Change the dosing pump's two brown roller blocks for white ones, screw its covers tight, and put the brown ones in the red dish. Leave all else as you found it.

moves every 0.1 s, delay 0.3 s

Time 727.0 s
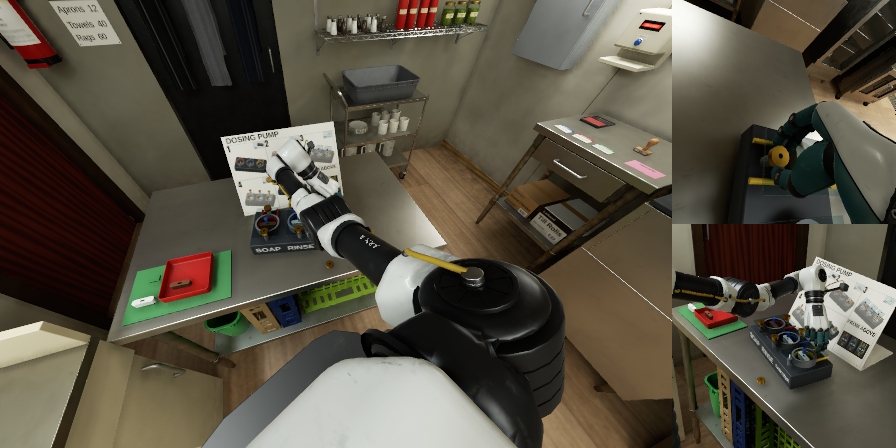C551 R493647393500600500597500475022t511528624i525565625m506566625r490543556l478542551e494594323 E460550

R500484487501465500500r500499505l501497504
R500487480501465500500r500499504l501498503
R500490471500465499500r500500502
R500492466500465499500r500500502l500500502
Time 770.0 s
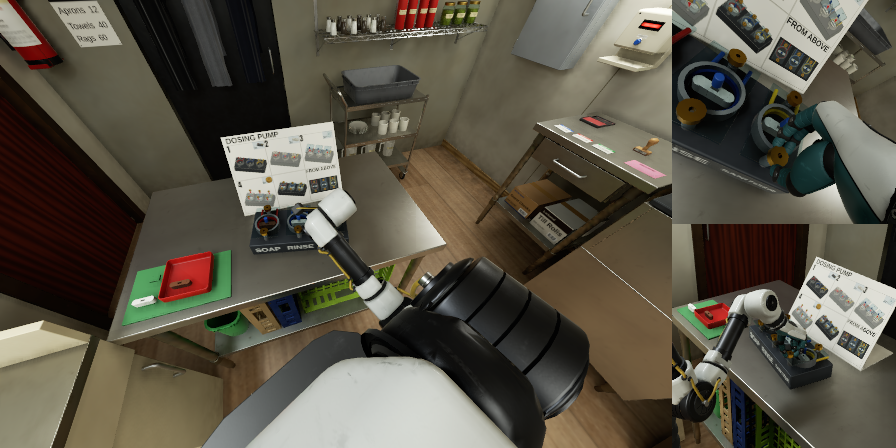C551 R495648366500600500504500600017t513530624i524562625m507562625r490540561l479540555e537634283 E460550

R500498499500532499500
R501498499500517499500
Rt511527490i497489496m499485494r500501499l500501499
hold
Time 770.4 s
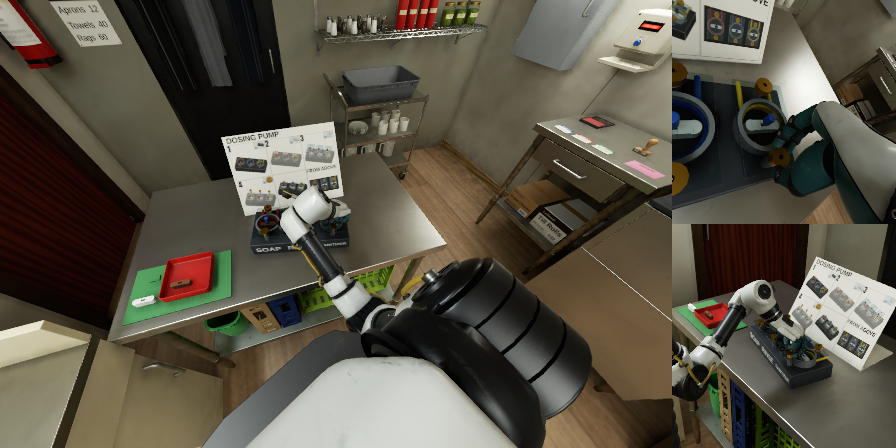C551 R496648366500600500558500581017t510530624i524561625m507564625r490541558l479540553e519634283 E460550

Rt513527490r499502499
Rt506515496i498494498m499493497r499500500
Rt499500500i501500500m500501500r500499500l500499500
Rt498498500i500502500m500503500
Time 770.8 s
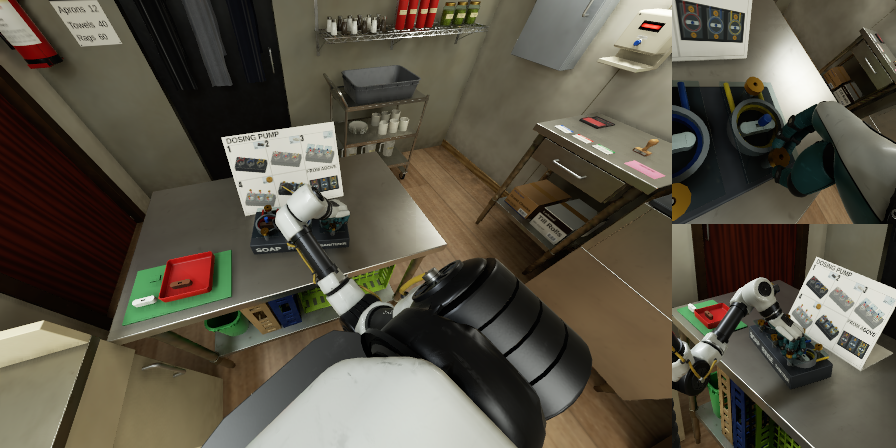C551 R496648366500600500565500576017t510530624i524561625m507563625r490542556l478541551e516633284 E460550

Rt499496500i500504500m501504500
R500494498t501492500i500511500m500509500r500500502l501500502
R500486498t504492500i500511500m500507500r500499504l501499504
R499479499t505495500i499508500r500499507l500499503
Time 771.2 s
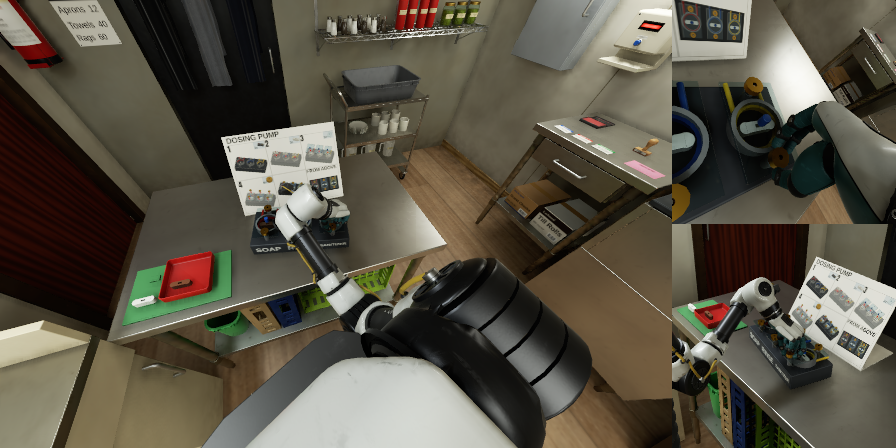C551 R496647366500600500565500576021t509527624i525562625m506565625r490541556l478540551e515633284 E460550

R499476499t504499500i499502500l500499505
R499481499t502501500r500500504
R499490499r500501503l501500504
Rr500500502
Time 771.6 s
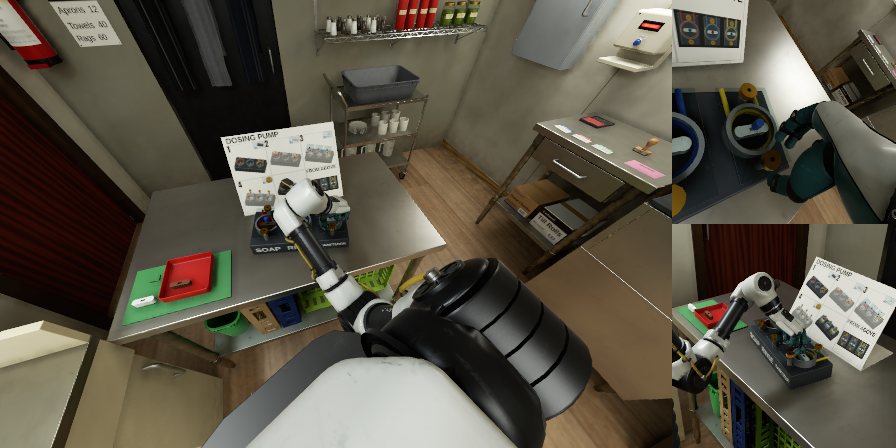C551 R496642366500600500565500576038t513520624i524573625m506572625r490540562l478539555e514632286 E460550

hold
hold
hold
hold
R499498498
